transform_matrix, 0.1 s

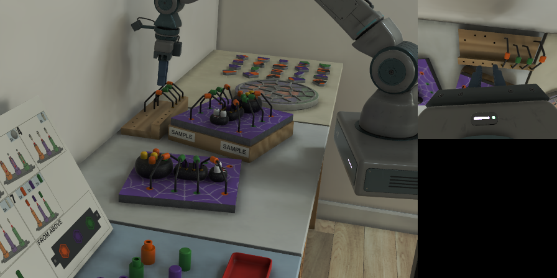R 659 -210 942, 7 0 -100, -2 -100 0, 24. Base. Camera 465 1450 1419, 3 -93 -36, -100 -5 5
matrix: 0.997 -0.024 0.072 0.659 -0.024 -1.000 0.001 -0.210 0.072 -0.003 -0.997 0.942; gripper: 0.024
base: 0.000 0.000 0.000

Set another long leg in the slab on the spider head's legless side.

matrix: 0.983 -0.163 0.087 0.669 -0.162 -0.987 -0.017 -0.256 0.088 0.003 -0.996 0.937
